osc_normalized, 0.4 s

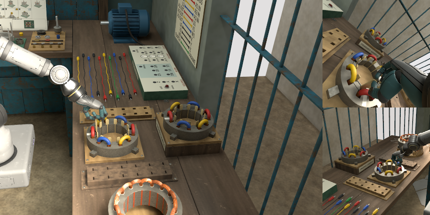R 421 15 901, 10 -2 -99, 93 -37 10, 2, tips 14 28 90, 15 50 92, 5 36 61. Base. Camera 373 -1055 1637, 22 82 -53, 97 -21 7

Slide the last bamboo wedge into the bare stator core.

[-0.005, 0.010, 0.034, 0.029, 0.073, -0.221, 1.00, 0.000, 0.042, 0.001, 0.007, -0.050, -0.004, 0.000, 0.000, 0.000, 0.000, 0.000, 0.000]
